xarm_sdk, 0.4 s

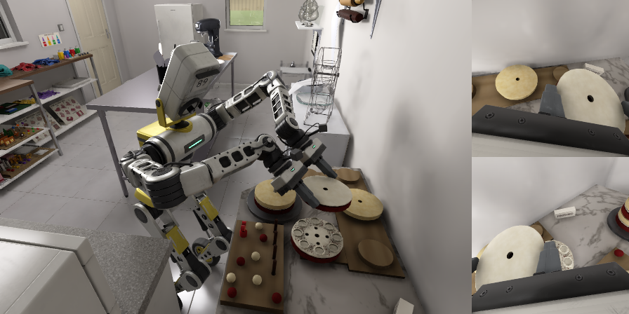R 599 -78 194, 82 -6 -57, -7 -100 1, 0. L 609 78 195, 82 -4 -57, -5 -100 0, 0. Base. Camera 699 -641 676, -45 72 -53, 85 53 0
right.set_servo_cartesian([599.0, -78.3, 194.4, 179.1, -55.2, -3.5])
right.set_gripper_position(0)
left.set_servo_cartesian([609.3, 78.3, 194.6, -179.8, -55.2, -3.2])
left.set_gripper_position(0)
base.move(0.0, 0.0, 0.0)

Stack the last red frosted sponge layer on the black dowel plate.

right.set_servo_cartesian([496.2, -75.6, 199.0, 179.6, -54.9, -5.5])
right.set_gripper_position(2)
left.set_servo_cartesian([512.9, 75.7, 199.0, -180.2, -54.9, -5.9])
left.set_gripper_position(10)
base.move(0.0, 0.1, 0.0)
